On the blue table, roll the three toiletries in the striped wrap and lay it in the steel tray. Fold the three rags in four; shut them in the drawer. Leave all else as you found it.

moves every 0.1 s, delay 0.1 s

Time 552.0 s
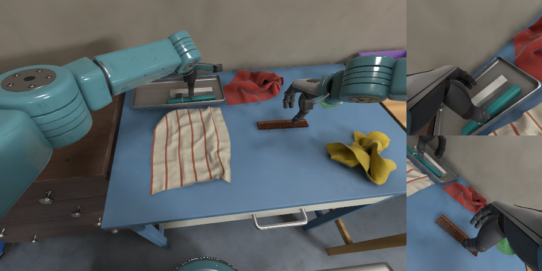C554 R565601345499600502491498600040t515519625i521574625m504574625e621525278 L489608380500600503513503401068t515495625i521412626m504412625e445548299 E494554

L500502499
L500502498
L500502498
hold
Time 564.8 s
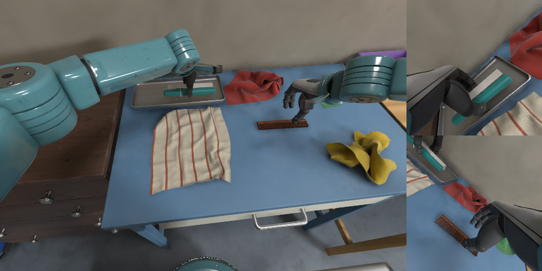C554 R565601345499600502491498600040t515519625i521574625m504574625e621525278 L489605375499600502510502401035t515480624i521430625m504430625e439548299 E494554

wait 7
Lt501490498
hold
hold
hold
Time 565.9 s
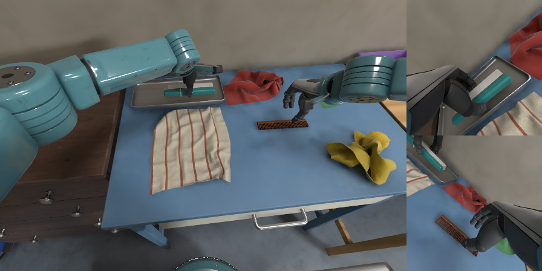C554 R565601345499600502491498600040t515519625i521574625m504574625e621525278 L489605375499600502510502401035t516480624i521430625m504430625e439548299 E494554

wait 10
Lt500490499
hold
hold
Lm500504499
Lt500490498
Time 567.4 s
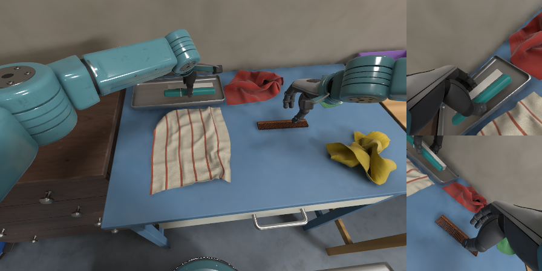C554 R565601345499600502491498600040t515519625i521574625m504574625e621525278 L489605375499600502510502401035t516481625i521430625m504430625e439548299 E494554

hold
hold
Rt500497500i500503500m500503500 L500499495
R500501500e500504500 L501499489
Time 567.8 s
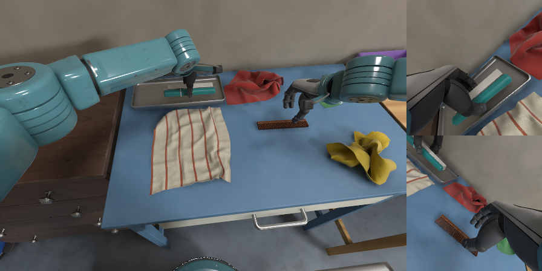C554 R565601345499600502491498600040t515519625i521574625m504574625e621525278 L489605375499600502510502401035t516480624i521430625m504430625e439548299 E494554

R499502501e500506501 L501499483
R500503501e501506501 L501500478e484496500
R500503501e501507500 L500500477
R499502501e502506499 L501498477
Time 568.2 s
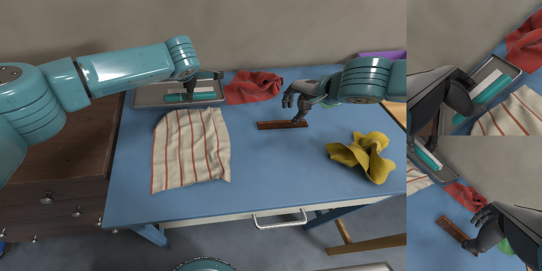C554 R564602345499600502491498600045t515517625i521577625m504577625e621527279 L489605369499600502510502401035t516480624i521430625m504430625e434547299 E494554

R499502500e501505500 L502499476
R500502501e499504501 L502500477
R500503501500501499500e499503502 L501501477
R499503501 L501502477
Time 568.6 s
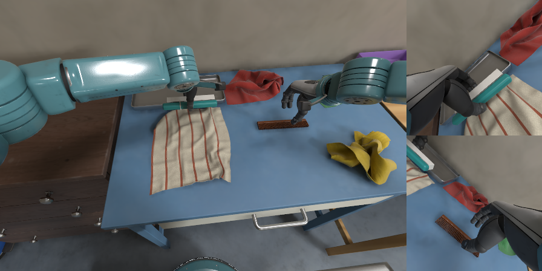C554 R564603346499600502491498600045t515516625i521577625m504577625e622530278 L490605359500600503510503401035t516480624i521430625m504430625e428546298 E494554

R499504501 L501507477
R500503502 L502507478499501500500
R500504501 L502508477
R499504501 L501508478
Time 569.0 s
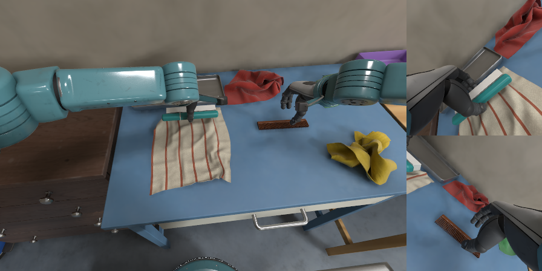C554 R564604346500600502491498600045t515516625i521577625m504577625e621530279 L490607349500600502510502401035t516480624i521430625m504430625e425547297 E494554

R499504501500501500500 L501508479e497503498
R500503501 L502508480e498502499
R500503501 L502507485
L500507491
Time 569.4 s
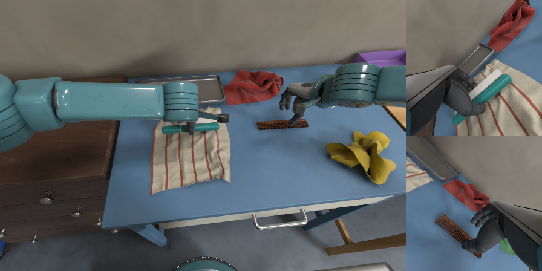C554 R564606347500600502492498600045t515516625i521577625m504577625e620531281 L491610340500600502510502400035t516480624i521430625m504430625e423549297 E494554

R500502500 L500505496
L500505498
R500502500 L500505499
L500505500
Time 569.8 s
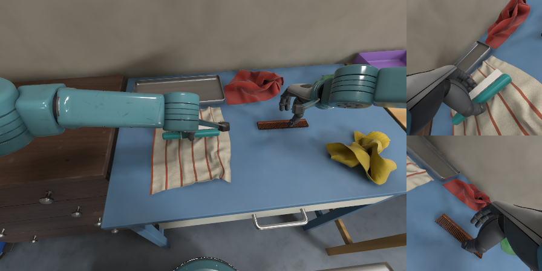C554 R564607347500600502492498600045t515516625i521577625m504577625e620531281 L491613337500600502510502400035t516480624i521430625m504430625e423551296 E494554

L500504500
R500500500 L500503500
hold
hold
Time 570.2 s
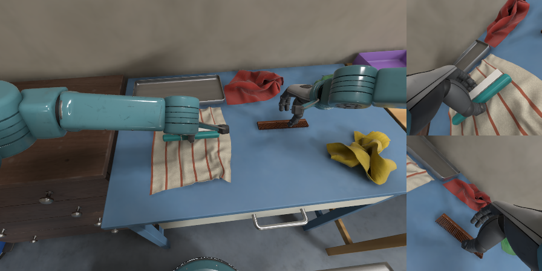C554 R564607347500600502492498600045t515516625i521577625m504577625e620531281 L491614337499600502510502400035t516480624i521430625m504430625e423552296 E494554

hold
Lt499490498
Li500504499
hold
Lt500490499
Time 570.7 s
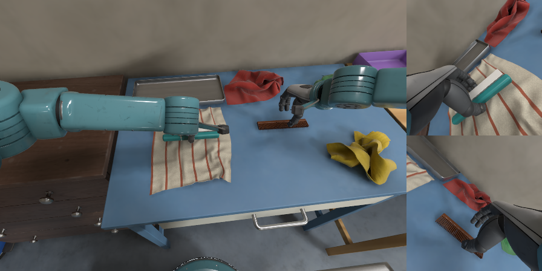C554 R564607347500600502492498600045t515516625i521577625m504577625e620531281 L491615337499600502510502400035t515480624i521430625m504430625e423552296 E494554

Lm500505499
hold
hold
Lt501491498
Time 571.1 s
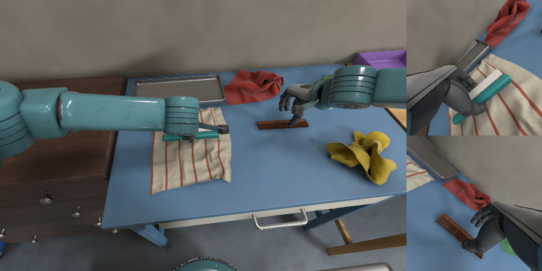C554 R564607347500600502492498600045t515516625i521577625m504577625e620531281 L491615337499600502510502400035t515480625i521430625m504430626e423552296 E494554

hold
hold
hold
hold
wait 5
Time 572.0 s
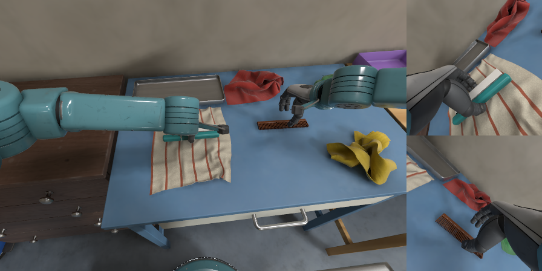C554 R564607347500600502492498600045t515516625i521577625m504577625e620531281 L491615337499600502510502400035t515480624i521430625m504430626e423552296 E494554

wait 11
Lm500505498
hold
hold
hold
hold
hold
hold
hold
hold
Lt500490499
hold
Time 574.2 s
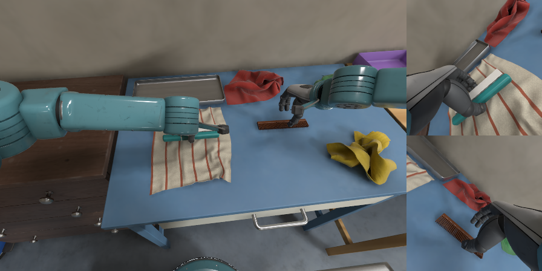C554 R564607347500600502492498600045t515516625i521577625m504577625e620531281 L491615337499600502510502400035t516480624i521430625m504430625e423552296 E494554

hold
hold
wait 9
Lt499490498
hold
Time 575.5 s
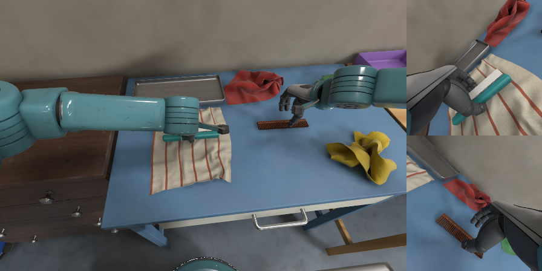C554 R564607347500600502492498600045t515516625i521577625m504577625e620531281 L491615337499600502510502400035t515480625i521430625m504430625e423552296 E494554

hold
hold
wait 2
R500501500 Lt500495500i500502500m500502500
R500503500 Lt501500500i500501500m500501500
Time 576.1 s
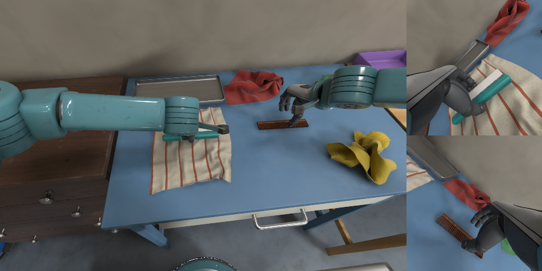C554 R564607347500600502492498600045t515516625i521577625m504577625e620531281 L491615337499600502510502400035t515480624i521430625m504430625e423552296 E494554

R500504500500500501500 Lt500501500i500499500m500499500
R500505500 L500500500500499499500t500501500i500498500m500498500
R500504500 Lt500501500i500497500m500497500
R500503500 L500499500500500500500t500502500i500497500m500497500
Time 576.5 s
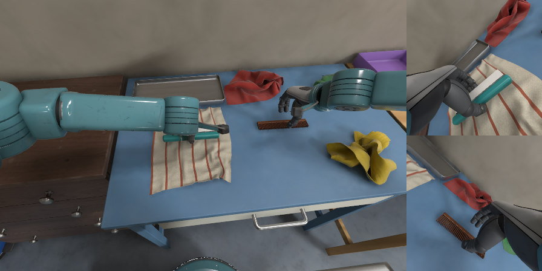C554 R564609347499600502492498600045t515516625i521577625m504577625e620532281 L491615337500600502510502401039t515483625i521428625m504428626e423552296 E494554

R500503500 L500498500t500503500i500497500m500497500
R500503500 L501496500i500497500m500496500
R500503500 L500493500t500500499
R500504500 L500490500t500499500
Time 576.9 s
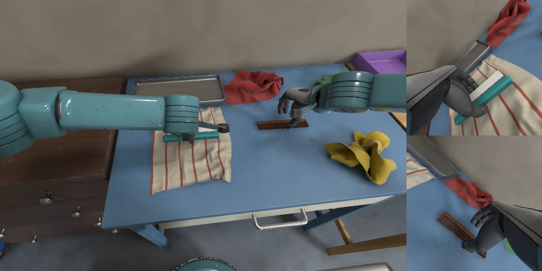C554 R564610347499600502492498600045t515516625i521577625m504577625e620533281 L491613337500600502510502401046t515485625i521424625m504424626e423552296 E494554

R500504500 L500489500t500499500i500499500
R500504500 L499488500
R500504500 L496488500500501500500
R500504500 L490488501500503500500
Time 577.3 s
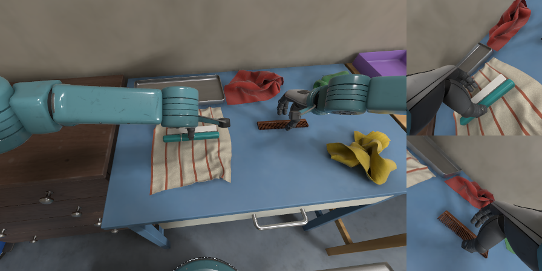C554 R564612347499600502492498600045t515516625i521577625m504577625e620533282 L491609337500600502510502401046t515484624i521423625m504423626e422550296 E494554

R500503500 L479486502501507500500e475486494
R500503500 L469485502501511500500
R500503500 L464485502500513501500
R500504500 L463486503500514501500
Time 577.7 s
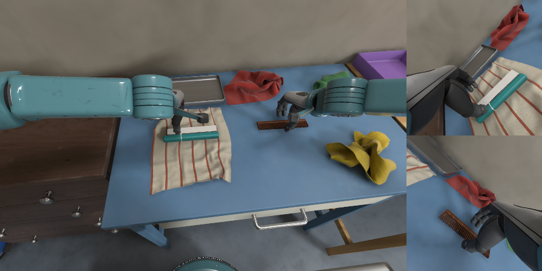C554 R564614347499600502492498600045t515516625i521577625m504577625e619534282 L481603338500600503498503400046t515484624i521423625m504422626e412545294 E494554

R500503500 L462489504501514500500
R500503500 L461492503501514500500e462489475
R500502500 L461495504501515501500
R500502500 L461497505501515501500
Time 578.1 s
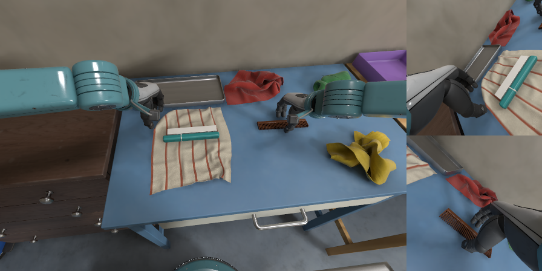C554 R564615347499600502492498600045t515516625i521577625m504577625e619535282 L465598339500600504477504403046t515484624i521423625m504422626e395540284 E494554

R500502500 L460499504500515501500
L460499504500514501500
R500501500 L467499504500512501500
L477500503501509500500
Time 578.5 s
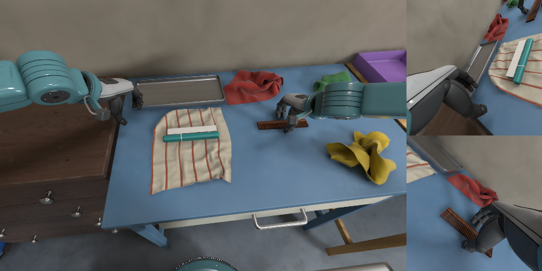C554 R564616347499600502492498600045t515516625i521577625m504577625e619535283 L448598341500600505457504410046t515484624i521423625m504422626e382538273 E494554

L488500502501505500500
hold
hold
hold
Rt500506500i500495500m500495500
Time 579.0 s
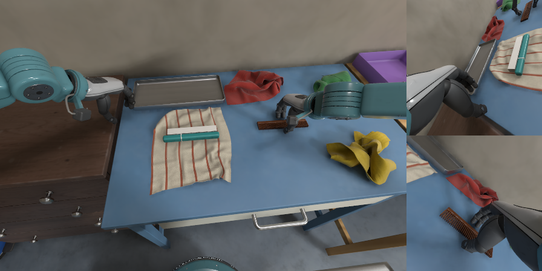C554 R564616347499600502492498600045t515516625i521577625m504577625e619535282 L443598342500600506451505413046t515484624i521423625m504422626e379538269 E494554

hold
Rt500506500i500495500m500495500
Rt500505500i500495500m500495500
Rt500505500i500495500m500495500
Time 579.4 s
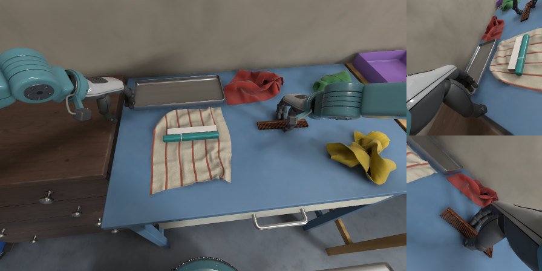C554 R564616347499600502492498600034t515522625i521571625m504572625e619535283 L444598342500600506451505413046t515484624i521423625m504422626e379538269 E494554

Rt500505500i500495500m500495500
Rt500505500i500495500m500495500
Rt500502499i500499500m501500500
Rt500507498i499497499m500499499
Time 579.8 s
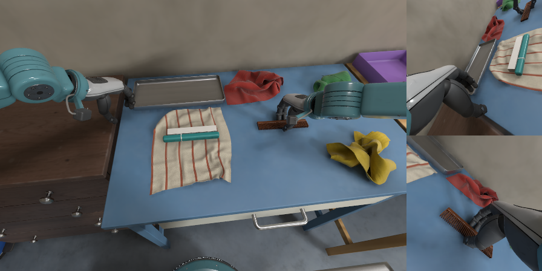C554 R564616347499600502492498600027t515525625i521567626m504567626e619535283 L444598342500600506451505413046t515484625i521423625m504422626e379538269 E494554

Rt501511497i499495498m500498499
hold
Ri500494498m500497499
Rm500496499
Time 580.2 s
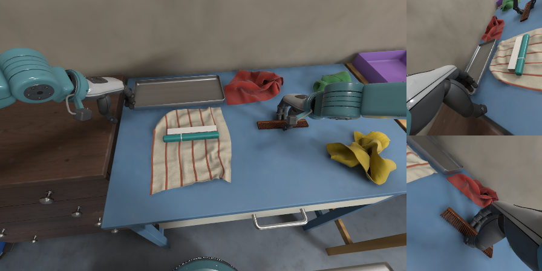C554 R564616347499600502492498600026t515527624i521567625m504568625e619535283 L444598342500600506451505413046t515484624i521423625m504422626e379538269 E494554

Rt500509498
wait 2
R500499500
R499496500
R497493500
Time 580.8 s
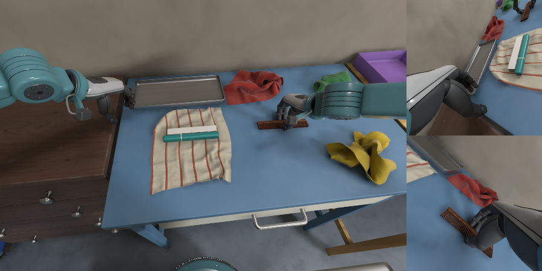C554 R564616347499600502492498600026t515527624i521567625m504567625e619535282 L444598342500600506451505413046t515484624i521423625m504422626e379538269 E494554

R494489499500500499500
R486485498
R478481497
R473480496e489488512
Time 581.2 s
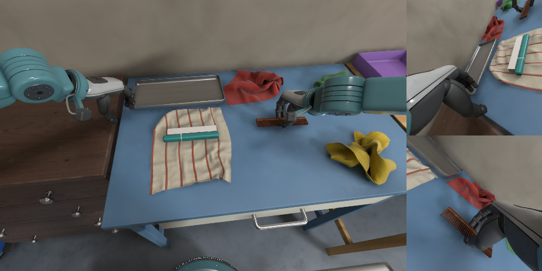C554 R561611347500600502492498600026t515527624i521567625m504567625e618534283 L444598342500600506451505413046t515484624i521423625m504422626e379538269 E494554

R471483495e485488515
R468489495
R466495495
R465499495
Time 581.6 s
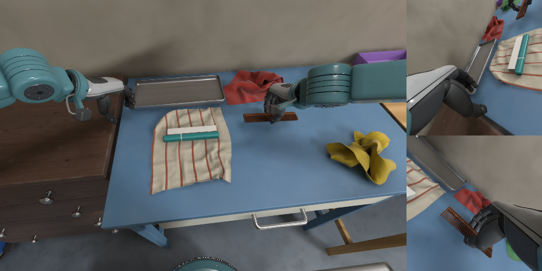C554 R549604345500600502492498600026t515527624i521567625m504567625e612530290 L444598342500600506451505413046t515484624i521423625m504422626e379538269 E494554

R465500495
R465499495e471498520
R464499495e471497519
R464500495500499500500e470499517 Le501496501
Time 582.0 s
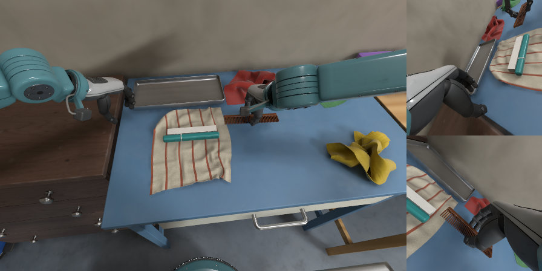C554 R534604343500600502492498600025t515527624i521567625m504567625e602529298 L444598342500600506451505413046t515484624i521423625m504422626e379538269 E494554

R465500495e471501515
R465499495e469501514
R465500495e468502513
R464500495e469502511
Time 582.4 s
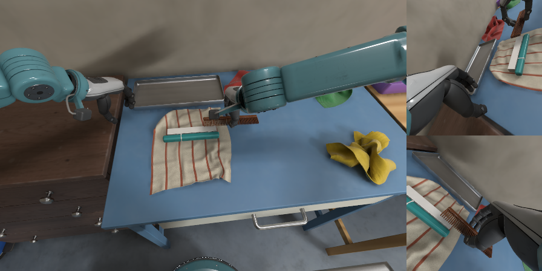C554 R518604341500600502492498600025t515527624i521567625m504567625e588530305 L444598342500600506451505413046t515484625i521423625m504422626e379537270 E494554

R464501495e467503510
R465503495e467505508
R466506495e468507506
R469507496e470507505
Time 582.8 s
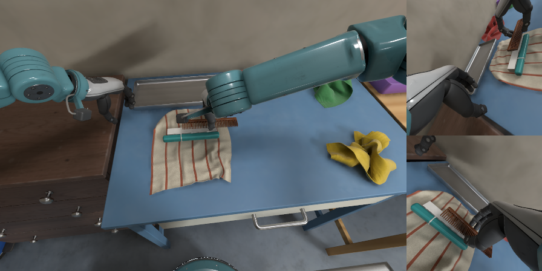C554 R503604339500600502492498600025t515527624i521567625m504567625e574531310 L444598342500600506451505413046t515484624i521423625m504422626e380537269 E494554

R472508496e473507503
R481508498
R491506499
R498506499
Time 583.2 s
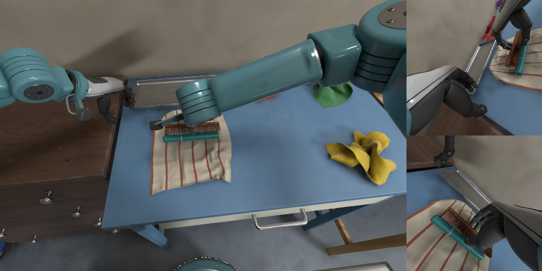C554 R492608337500600502492498600025t515527624i521567625m504567625e563534311 L444598342500600506451505413046t515484624i521423625m504422626e380537269 E494554

R499505500
R499504500
R500503500
R500502500
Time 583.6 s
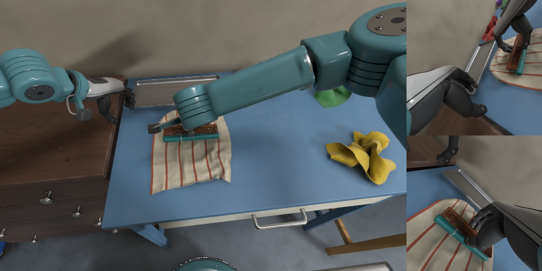C554 R491610337500600502492498600025t515527624i521567625m504567625e562536311 L444598342500600506451505413046t515484624i521423625m504422626e380537269 E494554

hold
hold
hold
Rt500504499i500497499m500498499
Rt500501500i500499500m500499500
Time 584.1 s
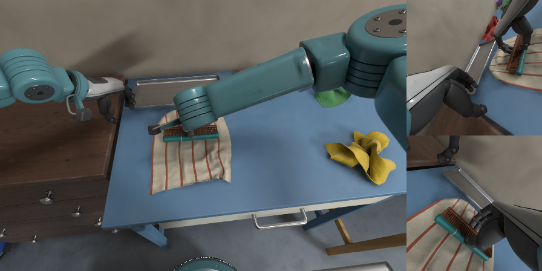C554 R491610337500600502492498600026t515527624i521567625m504567625e562536311 L444598342500600506451505413046t515484624i521423625m504422626e380537269 E494554

R500500500500499501500t500499500i500501500m500501500
Rt500499500i500502500m500502500
R501500500t500498500i500503500m500503500
R500499500t500498500i500503500m500503500
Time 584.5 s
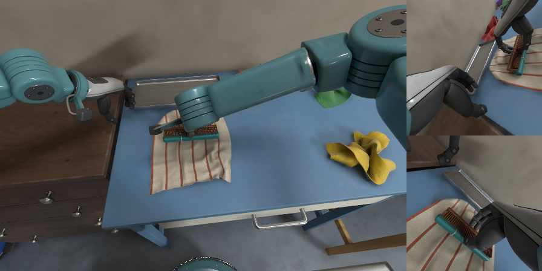C554 R491610337499600502491498600029t515524624i521569625m504569625e562536311 L444598342500600506451505413046t515484625i521423625m504422626e380537269 E494554

R500496500t500497500i500502500m500503500
R500494500
R501492500i500501500
R502490501
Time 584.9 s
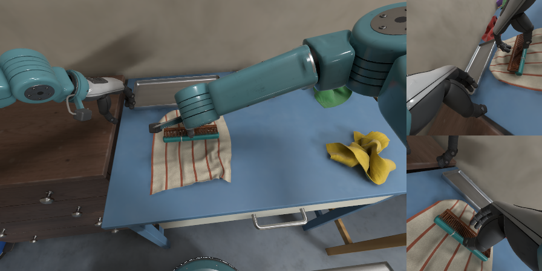C554 R491609337499600502491498600035t515522624i521571625m504572625e563536311 L444598342500600506451505413046t515484624i521423625m504422626e380537269 E494554

R504490503500498500500
R508491505500495500500
R514493509500490500500
R520495514500485499500e529490496
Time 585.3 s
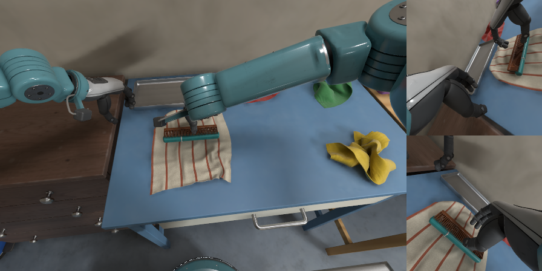C554 R493605339499600502485498599035t515522624i521572625m504572625e566533311 L444598342500600506451505413046t515484624i521423625m504422626e380537269 E494554

R523497516500483499500e533491494
R523497517501483500500e532493493
R523497517501482500500
R523497517500482499500
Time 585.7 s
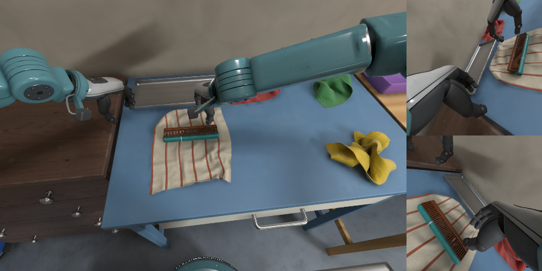C554 R503603345500600503462497592035t515522624i521572625m504572625e579529308 L444598342500600506451505413046t515484624i521423625m504422626e379537269 E494554

R523497517500483499500
R522498516500484500500
R519498513500486500500
R514498510501490500500
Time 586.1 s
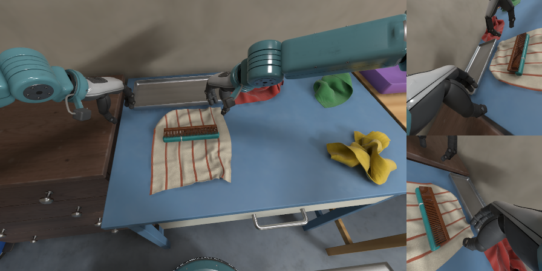C554 R512602352500600502440498580036t515522624i521572625m504572625e589527305 L444597342500600506451505413046t515484624i521423625m504422626e379537269 E494554

R507498506501495500500e503495498
R502500502500498500500
hold
hold
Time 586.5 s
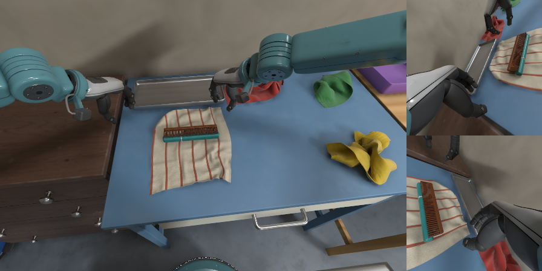C554 R515601354499600503434497575036t515522624i521572625m504572625e591525303 L444597342500600506451505413046t515484624i521423625m504422626e380537269 E494554

R499501500500497500500t500501500i500501500 L504501502499504500500t500497500i500503500m500504500
R497501501500493499500i500499500m500499500 L508502504499508501500t500495500i500505500m500506500
R496502504500488499500 L514504506499512501500t500495500i500505500
R495503505500485499500 L518505508499515501500i500502500m500502500
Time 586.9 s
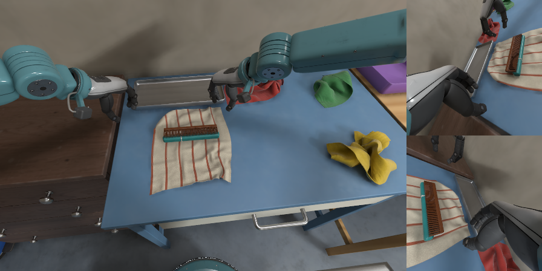C554 R514601354500600503429498571035t515522624i521572625m504572625e591525304 L446598343499600505445504417039t515481625i521427625m504427626e381537271 E494554

R496503505500484500500 L519506509499516501500t501489498i500506499m500504499
R495503505500483500500 L519505509499517501500t500498500i500501500m500501500
R495503505500483499500 L519505508499517500500
R494504505500483499500 L520506509500517500500t499504501
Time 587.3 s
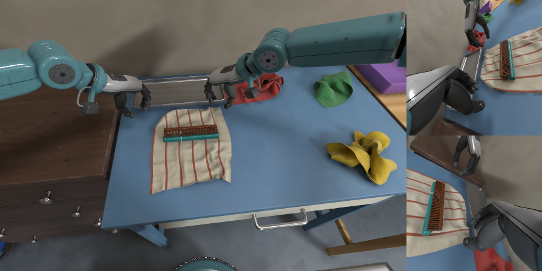C554 R512603357500600503415498552034t515522624i521571625m504571625e589528305 L454600346499600503426501432029t516475624i521430625m504430625e387538278 E494554

R493507505500483499500 L522510509500517500500
R493510505500483500500 L524512510499517501500
R492511505500483500500 L525514510499517501500e529512519
R492510504500483500500 L524514510499517500500e531513518
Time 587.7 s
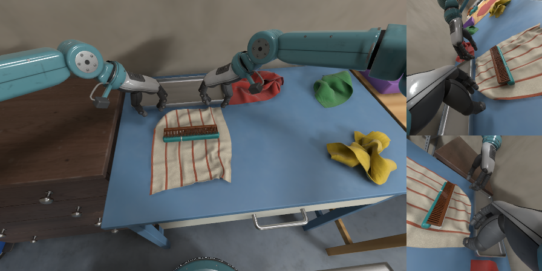C554 R510606359500600502405499530034t515522624i521571625m504571625e585537307 L464605350499600502412500453033t515477625i521429625m504429626e396543285 E494554

R493508503500486499500 L520512509500514500500
R495507503500490499500 L514510506500510500500
R497504502500495500500 L507504503500505500500
R499501500 L502501501
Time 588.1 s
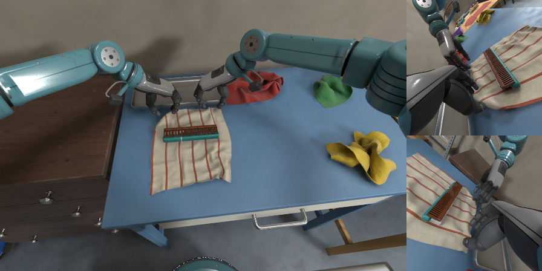C554 R507610360500600501401500512034t515522624i521571625m504571625e578544308 L471610353500600501405500470033t515477625i521429625m504429626e407548291 E494554

hold
hold
R501502501 L500502500
R501505500 L500505500
